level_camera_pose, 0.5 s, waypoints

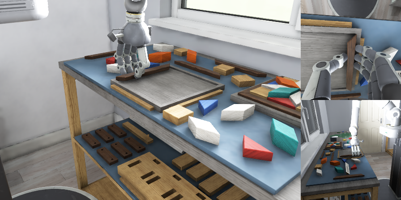R -57 323 942, -5 100 7, -60 -9 79, 19, tips 0 -22 176, 30 21 178, 0 20 178, -30 20 178. Base. Camera 375, 0 42 91, 100 0 0
R486581486495600507440491579019t500500500i500500500m500500500r500500500 B500500500

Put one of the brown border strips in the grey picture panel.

R485581486496600507440492579030t500494500i500506500m500506500r500506500
